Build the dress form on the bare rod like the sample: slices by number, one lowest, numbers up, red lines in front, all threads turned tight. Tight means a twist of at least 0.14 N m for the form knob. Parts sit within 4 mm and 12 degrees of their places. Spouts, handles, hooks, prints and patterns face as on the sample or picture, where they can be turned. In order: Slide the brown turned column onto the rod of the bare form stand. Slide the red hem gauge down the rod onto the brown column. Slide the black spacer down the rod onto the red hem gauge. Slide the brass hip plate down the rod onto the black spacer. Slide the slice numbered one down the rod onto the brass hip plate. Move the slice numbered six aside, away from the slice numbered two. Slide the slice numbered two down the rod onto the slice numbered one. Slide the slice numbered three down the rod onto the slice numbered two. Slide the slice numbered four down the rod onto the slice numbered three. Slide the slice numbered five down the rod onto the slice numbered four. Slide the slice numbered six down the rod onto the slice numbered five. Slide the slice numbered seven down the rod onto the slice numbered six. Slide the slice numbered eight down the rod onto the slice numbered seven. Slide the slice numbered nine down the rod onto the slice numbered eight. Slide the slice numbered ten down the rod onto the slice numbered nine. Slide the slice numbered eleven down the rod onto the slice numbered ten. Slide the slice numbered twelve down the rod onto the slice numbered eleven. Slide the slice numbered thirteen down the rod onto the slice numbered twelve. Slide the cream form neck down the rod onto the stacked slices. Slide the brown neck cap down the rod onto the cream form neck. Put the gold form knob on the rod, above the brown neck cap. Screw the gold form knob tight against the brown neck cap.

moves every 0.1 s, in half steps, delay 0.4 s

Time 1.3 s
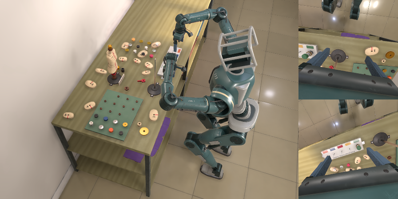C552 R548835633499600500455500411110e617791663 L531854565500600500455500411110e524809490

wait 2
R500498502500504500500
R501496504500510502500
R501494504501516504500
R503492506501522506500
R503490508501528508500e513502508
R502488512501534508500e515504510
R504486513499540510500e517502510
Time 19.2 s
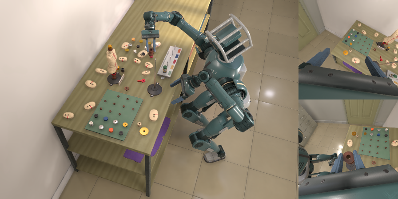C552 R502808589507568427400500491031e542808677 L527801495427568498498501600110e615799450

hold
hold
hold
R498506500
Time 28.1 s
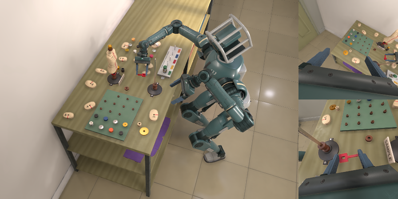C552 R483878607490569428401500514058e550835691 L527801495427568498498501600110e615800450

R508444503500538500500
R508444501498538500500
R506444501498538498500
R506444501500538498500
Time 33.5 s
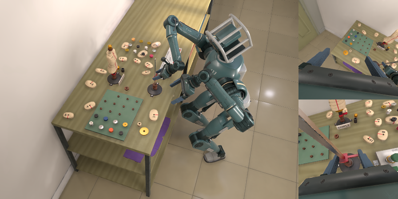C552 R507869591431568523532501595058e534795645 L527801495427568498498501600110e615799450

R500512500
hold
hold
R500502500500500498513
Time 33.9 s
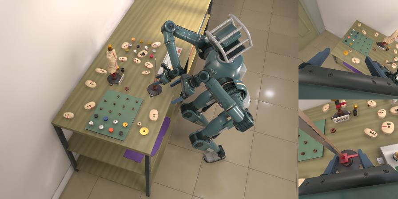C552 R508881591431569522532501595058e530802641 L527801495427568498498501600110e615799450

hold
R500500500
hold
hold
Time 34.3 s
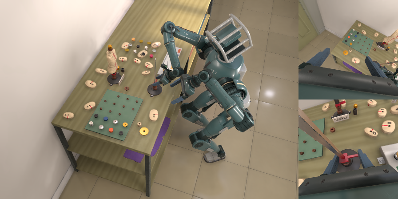C552 R508882591431569522532501595058e529803640 L527801495427568498498501600110e615799450

hold
R519482492
R540464485
R559448479
R565442484
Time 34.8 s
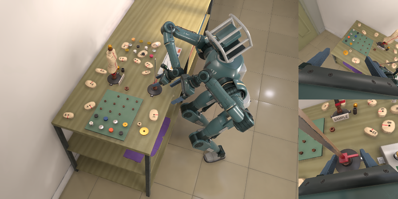C552 R508882591431569523532501595071e529803640 L527801495427568498498501600110e615799450

R546442518
R517448559e531464571
R481462584500502500500
R456478589
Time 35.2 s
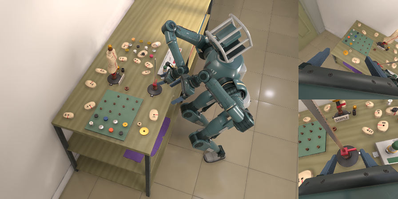C552 R517873588431569522532501595071e531799638 L527801495427568498498501600110e615799450

R439494583
R428502578e538524600
R419508568
R414510560
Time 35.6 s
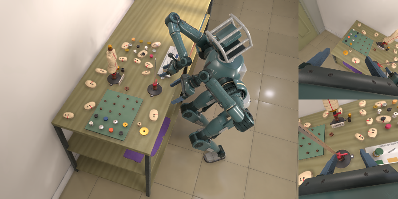C552 R518864601431569523532501595071e536793650 L527801495427568498498501600110e615799450

R409516553e512552552
R405520546e503550537
R404524540e497540520
R403524534e489542509
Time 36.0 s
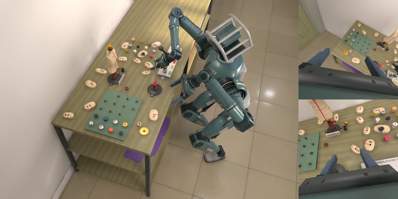C552 R502864616431569523533501595071e544798672 L527801495427568499498501600110e615799450

R401528530
R402530528
R405532518
R410532513
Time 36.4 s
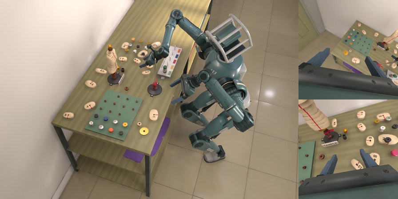C552 R482869626431569523533501595071e545807680 L527801495427568498498501600110e615799450

R422534510
R437534506
R455532502e479514473
R470528498e485508478
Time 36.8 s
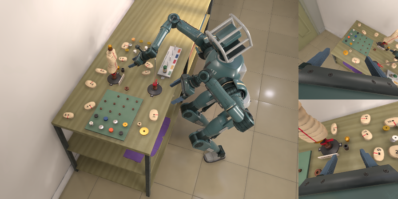C552 R461875631431569523533501594071e541814678 L527801495427568498498501600110e615799450

R486518498
hold
hold
hold
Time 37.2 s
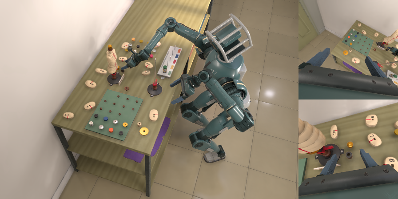C552 R449882633431568523533501594071e536818673 L527801495427568498498501600110e615799450

hold
R498500500500500500469
hold
R500500500
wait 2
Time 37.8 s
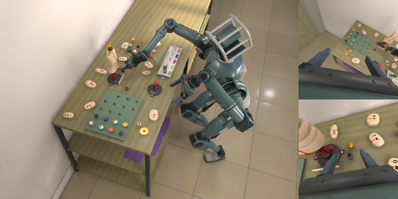C552 R448884633431568523533501595071e535819671 L527801495427568498498501600110e615799450

hold
R498502500
R494518503
R487534504
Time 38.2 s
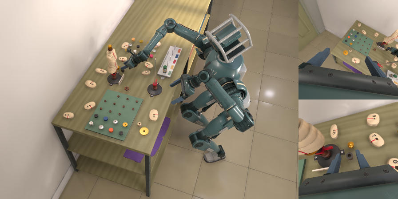C552 R448884633431568523533501595042e535819671 L527801495427568498498501600110e615799450

R485538504
R490534503
R494526501
R498520502
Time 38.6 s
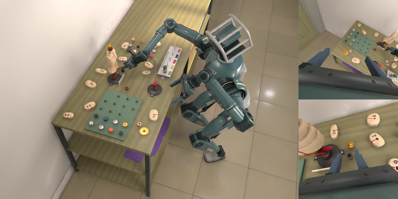C552 R447885633431568523533501595040e534820671 L527801495427568498498501600110e615799450

hold
R500504500
hold
hold
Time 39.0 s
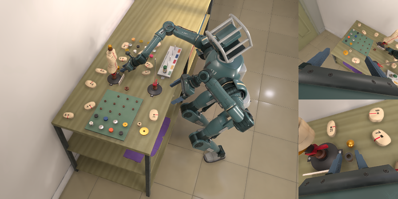C552 R445892634431568523533501595040e533824669 L527801495427568498498501600110e615799450

R500500500500500500460
hold
hold
hold
hold
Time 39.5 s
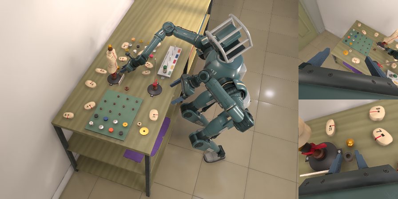C552 R445894634431568523533501595040e532825669 L527801495427568498498501600110e615799450

hold
hold
hold
R500472500
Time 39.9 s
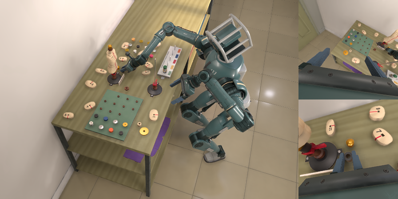C552 R445894634431568523533501595023e532825669 L527801495427568498498501600110e615799450

R502444498500496500500
R514424488500484500500e521460525
R525420477500472500500e532456536
R534418468500466500500
R541422463500464500500
R543426459500462500500
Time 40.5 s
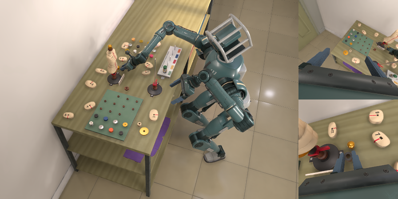C552 R445888634430568522531501595023e534822670 L527801495427568498498501600110e615799450

R546426457500462500500
R544426457500464500500e535474527
R544426457500464500500
R543428459500464498500
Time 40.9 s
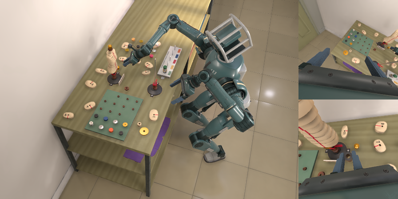C552 R452871628427568506509501600023e541814679 L527801495427568498498501600110e615799450

R545428459500462498500
R546428457500462500500
R546430457500464500500
R546430457500464500500e514484504
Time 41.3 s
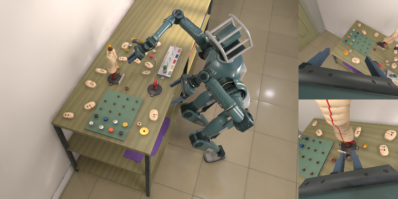C552 R462855619428568486482500598023e548809685 L527801495427568498498500600110e615799450

R546432457500462500500e512482502
R548432458500462500500
R550434458500464500500
R552438458500464500500
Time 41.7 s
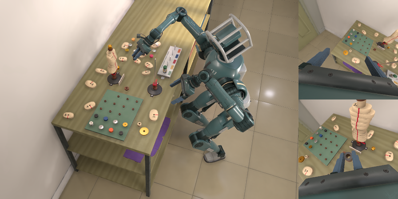C552 R472839610434568468456500590023e553807688 L527801495427568498498501600110e615799450

R554440456500462500500
R558444457500462500500
R560450457500464500500
R564462458498464498500
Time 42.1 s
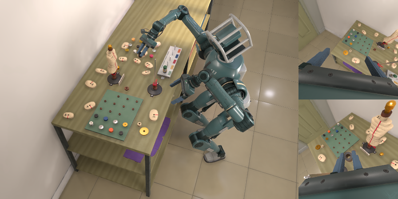C552 R482825601445568451434500575023e555804688 L527801495427568498498501600110e615799450

R566476458498466498500
R552500468500472500500
R535522478500478500500e500506502
R517532490500488500500
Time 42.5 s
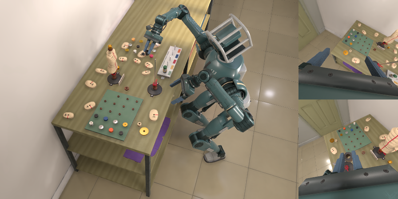C552 R495813592460568438416499554023e554801686 L527801495427568498498501600110e615799450

R506528499500496500500
R502516500
R500506500
hold
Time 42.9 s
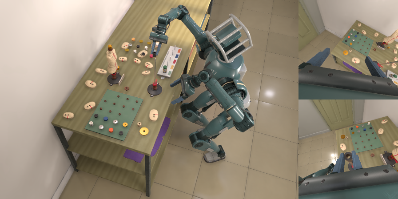C552 R506812585474568431406500535023e553801685 L527801495427568498498501600110e615799450

hold
R498504502
R498508502
R500512502
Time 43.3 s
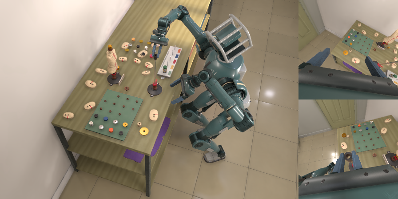C552 R507816585475568431406500533023e553803686 L527801495427568498498501600110e615799450

R500514500
R500516500
R500516500
R500512500
hold
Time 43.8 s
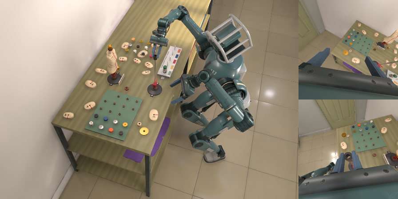C552 R507817585475568431406500533023e554804687 L527801495427568498498501600110e615799450

hold
hold
R500522500
R500548500
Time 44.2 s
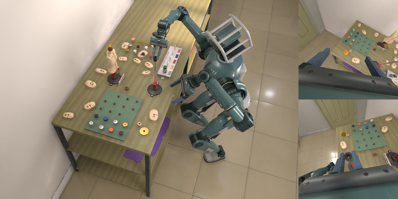C552 R507820585475568431406500534023e553805687 L527801495427568498498501600110e615799450

R500572500
R500586500
R500600500e500530512
R500608502e501528510
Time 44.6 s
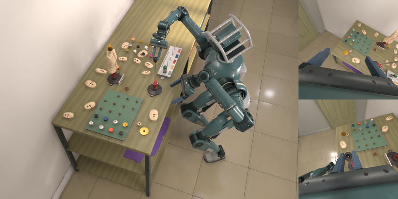C552 R507823585475568431406500533023e553806688 L527801495427568498498501600110e615799450

R500610500
R500606500
R502596500
R502586502
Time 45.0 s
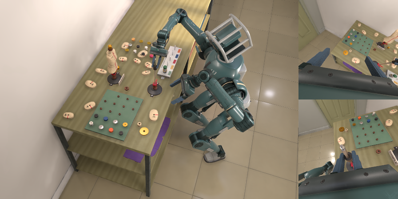C552 R507843585475568431406500533023e553812690 L527801495427568498498501600110e615799450

R500570500
R500556500e492510497
R500540500
R500526500
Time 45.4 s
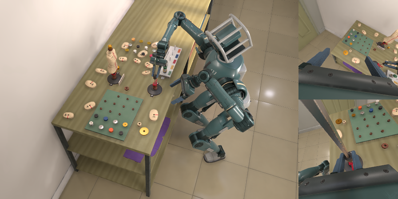C552 R507864585476568431406500533023e552819692 L527801495427568498498501600110e615799450

R500514500
hold
hold
R500502502500500498515
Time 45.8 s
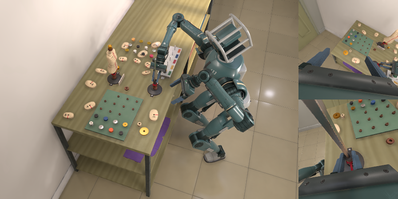C552 R507875585476568431406500533023e551822691 L527801495427568498498501600110e615799450

hold
hold
hold
hold
hold
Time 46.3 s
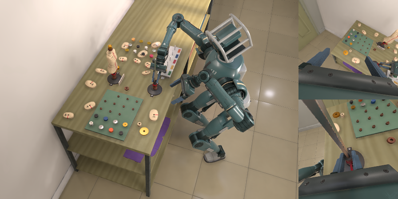C552 R507876585476568431406501533024e550823691 L527801495427568498498501600110e615799450

R507480521 L486534502500506498463
R515460544 L469568502500512498500
R520446561500504500500 L457592503500514500500
R522436565500508500500 L453598504500516502500
R513420560500520500500 L453602504500518500500
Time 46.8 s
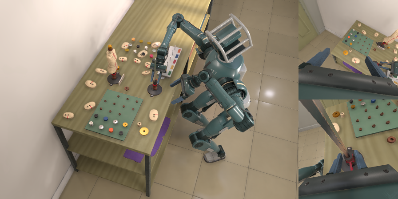C552 R507877585476568431406501533038e550823691 L527801495427568498498501600110e615799450

R498406548500532500500 L453602504500518500500e489528493
R487398539502538500500 L453600502500516500500
R484394534500540500500 L453600502500514500500
R484394532500540500500 L455602502500514500500
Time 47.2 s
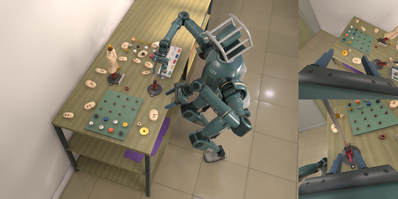C552 R510866597474568432407500536038e563824700 L519819496428569506508501600082e613807447

R484394532500538500500e497462492 L455604502500514500500
R486394532500538500500e496452487 L455602502500512500500
R486396532500538500500 L457602503500510500500e461514507
R486396532500538500500 L458600501500508500500e459514509
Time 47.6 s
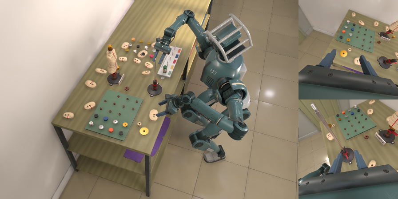C552 R509845607457568441419500559038e570822703 L509840497429569515521500598073e610813446

R486398530500538500500 L460596501500506500500e459520509
R489406527500536500500 L466586502500504500500e458522511
R489420523500532500500 L473572503e462520511
R494452515502520500500 L480558501e473514509
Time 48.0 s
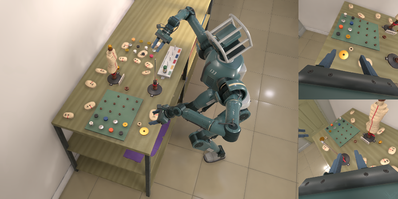C552 R506822614442568455439500579038e569813701 L500863498431569522530500595073e602817447

R497482506 L486544502
R498498502500500502500 L492522501
L498506502
hold
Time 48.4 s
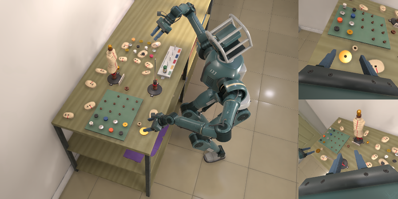C552 R503802619433568471461501592038e567802695 L493881498432570524533500594073e593821449

hold
L492518501500502500500
L485534504
R500502500 L485540504
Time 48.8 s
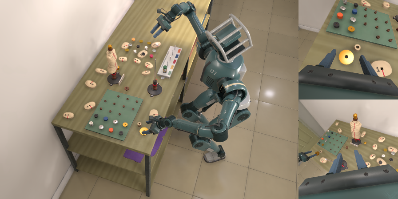C552 R503800620431568473464500593038e567801694 L491887498432569524533500594073e590823450

L489534505
L496526501
L500520500
L500510500
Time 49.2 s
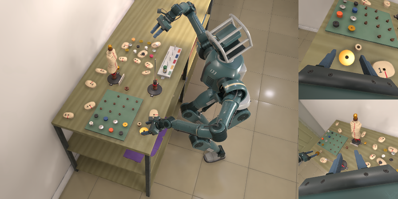C552 R503800620431568473464500593038e567801694 L489891499432570525534500594073e588825451

hold
hold
hold
L500500500500500500460
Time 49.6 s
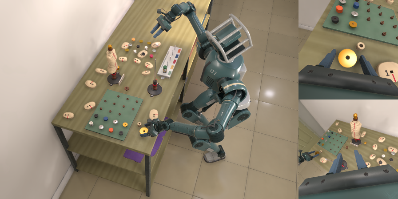C552 R503800620431568473464500593038e567801695 L488897499432569525534500594073e586828452

L500500500500500500460
L500500500500500500460
L500500500500500500460
L500500500500500500460
L500500500500500500490
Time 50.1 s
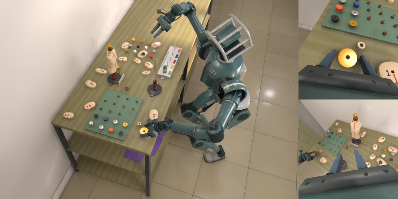C552 R503800620431568473464500593038e567801695 L488897499432569525534500594069e585828452

L500500500500500500490
L500500500500500500490
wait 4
L500472500
L501442504500502500500e508466499
L503420525500508502500e508456501
L508416547500516500500
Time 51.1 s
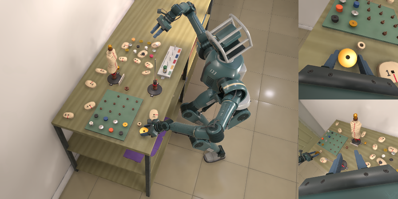C552 R503800620431568473464500593038e567801695 L488897499432569525534500594057e585828452

R500500500 L512418568500522500500
L512420580500524500500
L513424584500524500500
L513424584500526500500
